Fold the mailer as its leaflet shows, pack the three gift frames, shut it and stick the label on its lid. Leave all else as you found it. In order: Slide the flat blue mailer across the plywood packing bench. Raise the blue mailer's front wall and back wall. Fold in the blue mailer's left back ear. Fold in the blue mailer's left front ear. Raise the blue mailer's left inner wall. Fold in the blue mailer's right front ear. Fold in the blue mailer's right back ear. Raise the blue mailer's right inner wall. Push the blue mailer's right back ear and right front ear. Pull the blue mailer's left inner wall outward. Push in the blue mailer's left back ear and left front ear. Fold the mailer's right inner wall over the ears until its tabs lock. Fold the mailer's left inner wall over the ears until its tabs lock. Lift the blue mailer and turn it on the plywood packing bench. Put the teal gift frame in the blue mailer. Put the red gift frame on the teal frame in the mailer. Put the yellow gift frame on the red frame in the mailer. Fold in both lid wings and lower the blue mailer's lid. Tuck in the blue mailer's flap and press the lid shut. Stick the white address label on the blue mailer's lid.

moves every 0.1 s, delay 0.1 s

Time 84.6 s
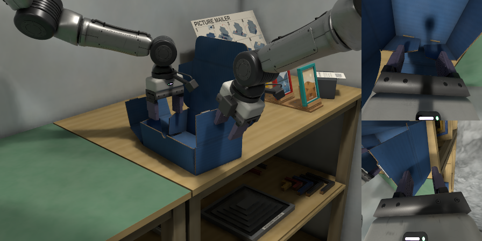C522 R527595475471588537553547430044e576509399 L490604524500600500421500439064e413531515

R493516508506500504500 L500508497
R492521510504500504500
R493522508502500502500 L499506499
R492519509498500498500
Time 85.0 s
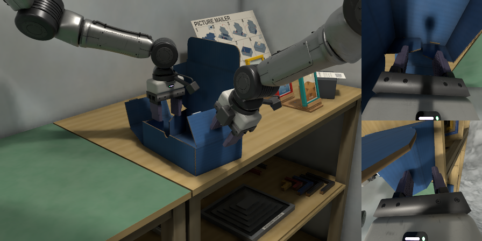C522 R525601478467584543551554433044e573513400 L490605524500600500421500439056e413531514

R490516510494500495500
R490512510489500491500
R491509510486500489500
R494509507484500488500
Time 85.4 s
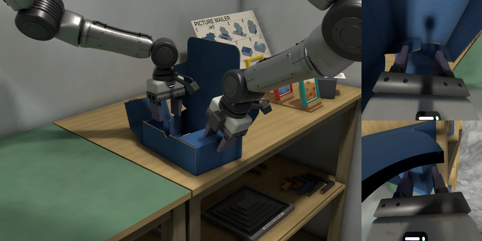C522 R521606482474590534555543428044e568521404 L490605524500600500421500439056e413531514

R498510502484500487500
R499513500484500487500
R499515500485500488500
R499517500487500490500
